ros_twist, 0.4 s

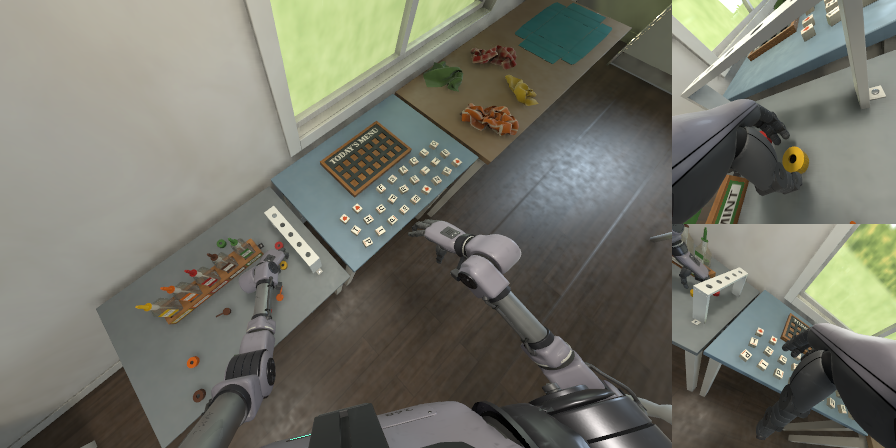R 350 -330 1092, 0 0 -100, 91 42 0, 96, tips 15 -12 123, 26 105 124, 5 106 125, -16 106 122, -40 102 103. L 456 179 800, 0 0 -100, -87 50 0, 51, tips 15 -14 124, 23 -80 125, 5 -80 125, -11 -40 66, -27 -38 59. Base. Camera 215 -11 1789, 35 -7 -93, -20 -98 0

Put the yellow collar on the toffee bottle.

right_twist: {linear: {x: 0.000, y: 0.000, z: 0.000}, angular: {x: 0.00, y: 0.00, z: 0.00}}
right_gripper: {position: 0.096}
right_thumb: {thumb_x: 0.000, thumb_y: 0.000, thumb_z: 0.000}
right_index: {index_x: 0.000, index_y: 0.000, index_z: 0.000}
right_middle: {middle_x: 0.000, middle_y: 0.000, middle_z: 0.000}
right_ring: {ring_x: 0.000, ring_y: 0.000, ring_z: 0.000}
right_little: {little_x: 0.000, little_y: 0.000, little_z: 0.000}
left_twist: {linear: {x: -0.001, y: 0.000, z: -0.048}, angular: {x: 0.00, y: 0.00, z: 0.00}}
left_gripper: {position: 0.038}
left_thumb: {thumb_x: 0.000, thumb_y: -0.013, thumb_z: 0.000}
left_index: {index_x: -0.001, index_y: 0.015, index_z: 0.000}
left_middle: {middle_x: 0.000, middle_y: 0.015, middle_z: 0.000}
left_ring: {ring_x: 0.000, ring_y: 0.000, ring_z: 0.000}
left_little: {little_x: 0.000, little_y: 0.000, little_z: 0.000}
cmd_vel: {linear: {x: 0.000, y: 0.000}, angular: {z: 0.000}}
